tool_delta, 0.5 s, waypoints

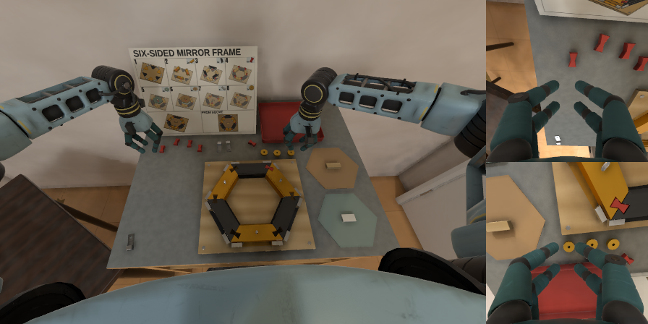R 184 507 390, 0 100 0, -100 0 6, 22, tips 19 -19 131, 19 19 131, -19 19 131, -19 -19 131. L -314 507 380, 1 99 -14, 100 0 8, 22, tips 19 19 131, 19 -19 131, -19 -19 131, -19 19 131. Base. Head -5 58. Camera 587, 0 85 53, 100 0 0

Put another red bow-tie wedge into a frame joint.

R500498500500500501501t500500500i500501500m500501501r500500500 L500502500500500500499t500501500i500500500m500500500r500501500 B504524464
